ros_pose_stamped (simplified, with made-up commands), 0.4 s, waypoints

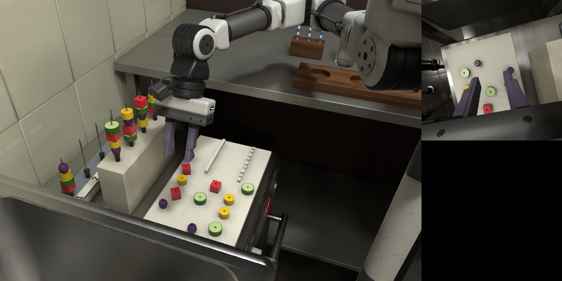R 527 227 186, -15 35 -93, 91 40 1, 36. Base. Camera 54 607 664, 57 -57 -59, -70 -71 1
pose: {position: {x: 0.5274, y: 0.2267, z: 0.1863}, orientation: {x: -0.535, y: -0.823, z: -0.107, w: 0.159}}
gripper: {position: 0.0359}
base: {forward: 0.0000, left: 0.0000, turn_left: 0.000}

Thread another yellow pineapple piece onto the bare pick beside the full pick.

pose: {position: {x: 0.4512, y: 0.1643, z: 0.0632}, orientation: {x: -0.495, y: -0.847, z: -0.096, w: 0.166}}
